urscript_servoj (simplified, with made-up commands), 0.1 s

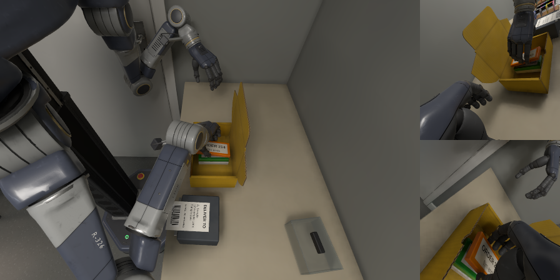R joints 49 48 -100 120 45 -61 -26, 360 -2 81, 34 0 -94, 1 100 0, 50, tips 15 14 124, 21 81 125, 4 78 125, -12 74 122, -28 76 109. L joints 91 20 -55 125 67 -106 -43, 347 252 153, 12 -12 -99, -69 70 -17, 72, tips 15 -3 125, 21 -90 126, 4 -91 126, -12 -91 121, -28 -92 108. Torso joints 580. Base. Camera 344 -372 615, 3 60 -80, 100 -1 3
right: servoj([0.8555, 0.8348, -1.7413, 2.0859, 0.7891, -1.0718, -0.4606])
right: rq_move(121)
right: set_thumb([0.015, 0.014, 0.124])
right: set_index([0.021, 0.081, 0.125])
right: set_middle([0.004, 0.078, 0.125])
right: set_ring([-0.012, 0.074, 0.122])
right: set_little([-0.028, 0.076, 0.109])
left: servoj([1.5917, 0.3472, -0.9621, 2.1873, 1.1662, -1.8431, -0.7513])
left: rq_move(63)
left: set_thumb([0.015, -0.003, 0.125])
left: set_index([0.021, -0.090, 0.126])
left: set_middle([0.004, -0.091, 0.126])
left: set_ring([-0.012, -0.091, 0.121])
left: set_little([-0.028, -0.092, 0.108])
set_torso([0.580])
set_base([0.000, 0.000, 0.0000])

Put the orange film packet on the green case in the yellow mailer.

right: servoj([0.8911, 0.8079, -1.8026, 2.0530, 0.7574, -1.0208, -0.4893])
right: rq_move(161)
right: set_thumb([0.016, 0.030, 0.122])
right: set_index([0.021, 0.070, 0.124])
right: set_middle([0.004, 0.075, 0.125])
right: set_ring([-0.012, 0.075, 0.122])
right: set_little([-0.027, 0.077, 0.109])
